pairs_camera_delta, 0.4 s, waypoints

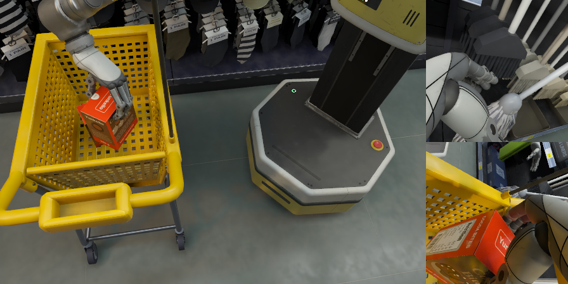R -260 -91 880, -19 75 63, 90 39 -19, 68, tips 11 6 134, 25 90 135, 7 91 136, -11 91 131. L 433 377 725, -84 27 47, -7 -91 41, 104, tips 9 10 133, 25 -112 135, 6 -113 135, -11 -113 131. Camera 1426, 4 -49 -87

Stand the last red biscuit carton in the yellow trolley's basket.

R: position x=-1 y=+14 z=+25 rotation rx=+0.0 ry=+0.3 rz=+0.4 grip=-14 thumb thumb_x=-1 thumb_y=+15 thumb_z=-1 index index_x=-1 index_y=-8 index_z=-1 middle middle_x=+0 middle_y=-6 middle_z=-1 ring ring_x=+0 ring_y=-2 ring_z=+0 | L: position x=+0 y=+0 z=+0
